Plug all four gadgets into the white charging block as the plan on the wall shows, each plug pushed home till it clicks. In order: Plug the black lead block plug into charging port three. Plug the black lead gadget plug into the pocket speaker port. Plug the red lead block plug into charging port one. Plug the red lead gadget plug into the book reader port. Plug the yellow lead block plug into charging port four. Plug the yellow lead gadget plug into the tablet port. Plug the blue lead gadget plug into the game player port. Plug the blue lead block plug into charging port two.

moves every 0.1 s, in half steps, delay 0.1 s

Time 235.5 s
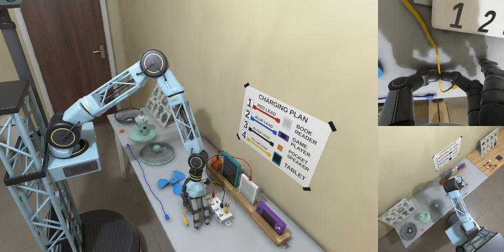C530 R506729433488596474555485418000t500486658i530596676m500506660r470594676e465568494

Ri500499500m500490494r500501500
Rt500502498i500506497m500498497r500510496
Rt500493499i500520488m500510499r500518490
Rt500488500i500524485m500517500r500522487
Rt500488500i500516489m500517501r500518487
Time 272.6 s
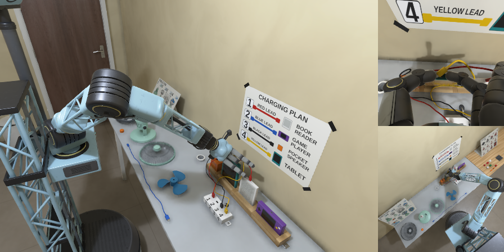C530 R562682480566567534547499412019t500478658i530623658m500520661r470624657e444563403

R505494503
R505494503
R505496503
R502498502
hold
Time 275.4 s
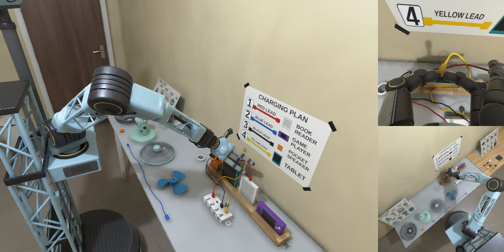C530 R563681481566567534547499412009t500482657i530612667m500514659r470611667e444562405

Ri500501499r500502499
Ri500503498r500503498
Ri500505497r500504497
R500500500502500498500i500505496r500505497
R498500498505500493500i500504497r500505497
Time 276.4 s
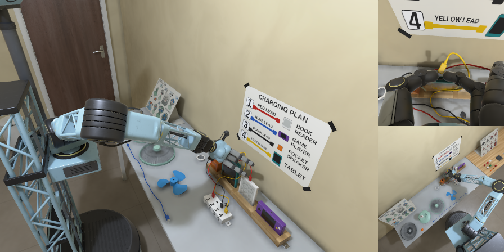C530 R562680481574556538547498412009t500482658i530618662m500514659r470621660e442583383

R497500497511500483500i500504496
R495500497510500481500r500501499
R496500499510500481500i500506495
R497500497511500483500m500501500
R498498498509500484500
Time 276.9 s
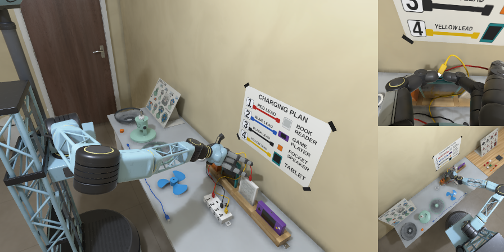C530 R561680480581541542547499412009t500482658i530620661m500514659r470622659e437610368

R496500501507500486500t500499501i500505496m500502501r500503497
R498500498506500491500t500499500i500504496
R498500500505498493500r500502498
R498500500503500493500
hold
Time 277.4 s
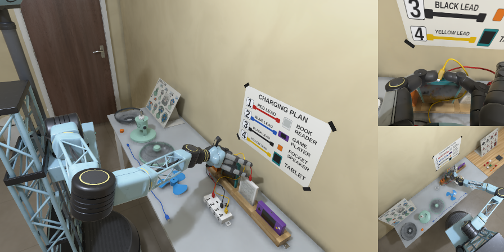C530 R561679480584532544547499412011t500482658i530624657m500516660r470624657e434625363

R500500500502500500500
R500500500
hold
hold
hold
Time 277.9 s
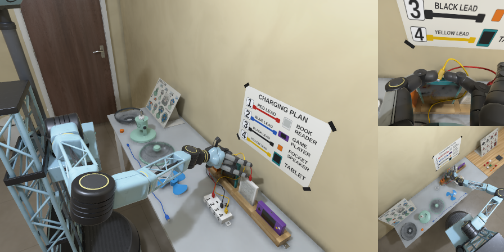C530 R561680480584531544547499412011t500481658i530625657m500516660r470624657e433626363

Rt500498500m500503500
Rt500495500m500505500
hold
hold
Rt500499500
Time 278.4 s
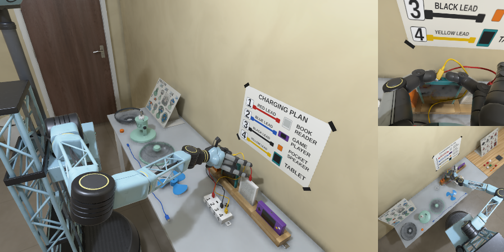C530 R561680480584531544547499412020t500477658i530625657m500520660r470624657e433626363

hold
hold
R498500502
hold
hold
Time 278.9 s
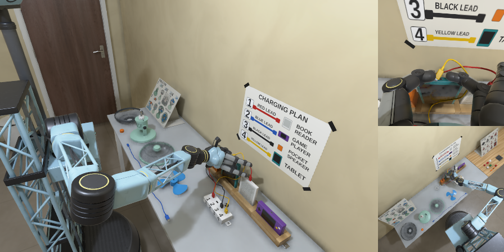C530 R561680480584531544547499412021t500477658i530625657m500521660r470624657e434626363

hold
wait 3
R500490500498502509500
R500482502495506517500
R499480504493508524500e521372541
R500484502492508530500e519372549
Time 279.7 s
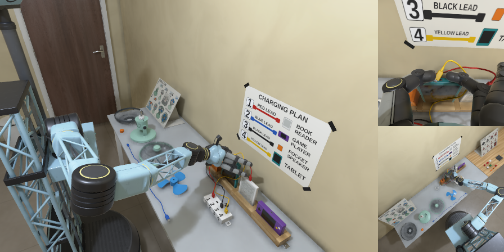C530 R561678480583538541544501410021t500477658i530625657m500521660r470624657e436610367

R500488500493508532500e518374557
R501492504494508530500e518382564
R501496504494508530500e517390568
R500496502492506528500e515402568
R500496502491506526500e513408571
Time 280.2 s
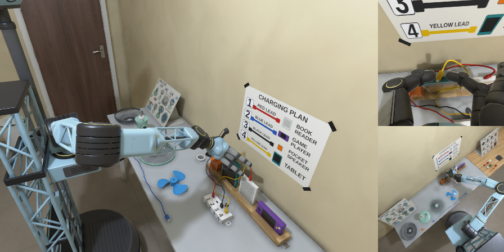C530 R561676480572562533536508407021t500477658i530625657m500521660r470624657e440582382

R502498502493508526500e513418573
R503498503493508526500e514444558
R500496502493508526500e517484531
R500498502492510528500e522508518
R502500502490512531500
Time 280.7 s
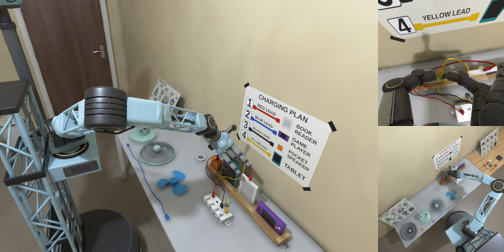C530 R561676480557578524527510404021t500477658i530625657m500521660r470624657e444572394

R503500503489512533500
R501500504489512535500
R501502504487514535500
R503502503486514532500
R503500503487512527500
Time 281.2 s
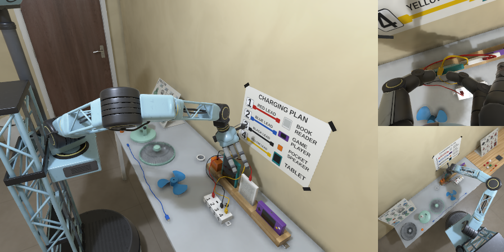C530 R561676480533594510513506401021t500477658i530625657m500521660r470624657e454575405

R500500502490510522500
R502500500491508516500
R502502500494504511500
R500502500497502507500
hold
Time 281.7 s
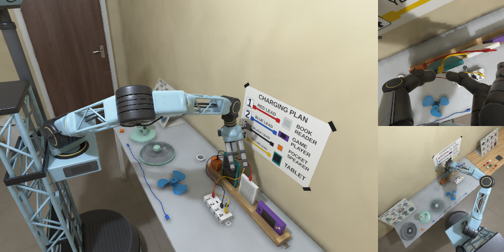C530 R561676481518598502506501400021t500477658i530625657m500521660r470624657e460577412

hold
hold
hold
hold
R502502500505502497500t500498500m500502500
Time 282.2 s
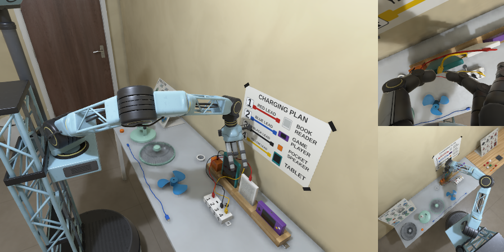C530 R561676481517598501506500400021t500477658i530625657m500521660r470624657e460577412

R504504499513504495500
R503504495519506494500
R505506495521508493500
R506508499519506494500
R506512501515504495500
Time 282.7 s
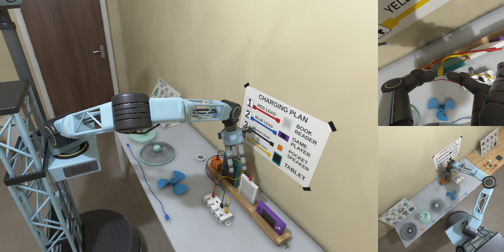C530 R562677481523596515501516401024t500475658i530625657m500523660r470624657e457581403

R504516501
R502514502
R503514503
R503514503
hold
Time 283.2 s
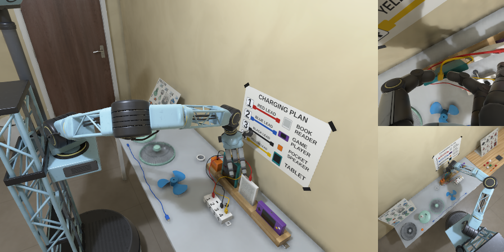C530 R563681481524595518500519402024t500475658i530625657m500523660r470624657e458584402

hold
hold
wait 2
R500502500t500504501m500496500
Rt500506501m500495500
R498502500t500505500m500495500
